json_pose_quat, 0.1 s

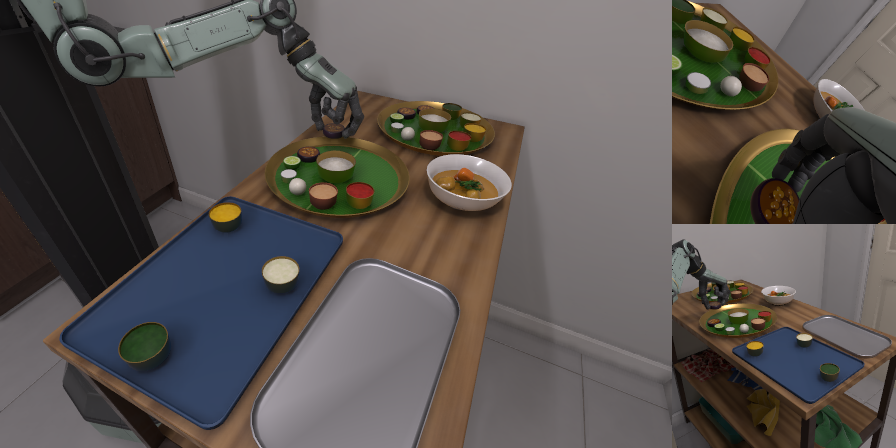R 374 452 73, 0 1 -100, 94 35 0, 48, tips 20 21 148, 31 89 150, 8 89 149, -13 51 69. Base. Camera 874 -172 456, -46 60 -65, 77 63 4
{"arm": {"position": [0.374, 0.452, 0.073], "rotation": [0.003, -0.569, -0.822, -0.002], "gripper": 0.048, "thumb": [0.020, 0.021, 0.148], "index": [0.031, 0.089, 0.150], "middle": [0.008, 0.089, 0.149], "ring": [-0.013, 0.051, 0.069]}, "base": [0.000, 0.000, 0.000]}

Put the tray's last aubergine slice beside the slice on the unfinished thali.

{"arm": {"position": [0.376, 0.452, 0.057], "rotation": [-0.001, -0.569, -0.822, 0.000], "gripper": 0.034, "thumb": [0.020, 0.028, 0.148], "index": [0.031, 0.086, 0.149], "middle": [0.008, 0.087, 0.149]}}
